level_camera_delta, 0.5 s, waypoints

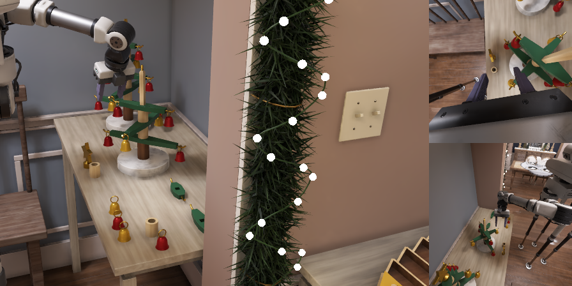R -297 522 1490, -24 90 36, 83 -1 56, 56. Base. Camera 800, 2 41 91, 100 -4 0

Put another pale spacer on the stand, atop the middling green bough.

R444673495507531504500 B500500500
